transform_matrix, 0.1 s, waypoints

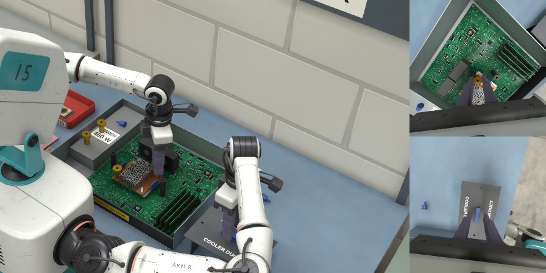R 378 -356 81, 0 0 -100, -100 -3 0, 35. L 455 -67 52, 0 0 -100, -65 -76 0, 23. Base. Camera -529 -819 1265, 64 40 -66, 58 -81 7
right matrix: 0.027 -1.000 0.000 0.378 -1.000 -0.027 -0.004 -0.356 0.004 0.000 -1.000 0.081; gripper: 0.035
left matrix: 0.757 -0.653 0.000 0.455 -0.653 -0.757 -0.002 -0.067 0.001 0.001 -1.000 0.052; gripper: 0.023
base: 0.000 0.000 0.000

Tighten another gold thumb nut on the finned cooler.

right matrix: 0.028 -1.000 0.000 0.378 -1.000 -0.028 -0.003 -0.357 0.003 0.000 -1.000 0.081
left matrix: 0.594 -0.805 -0.001 0.455 -0.805 -0.594 -0.002 -0.068 0.001 0.001 -1.000 0.052; gripper: 0.000
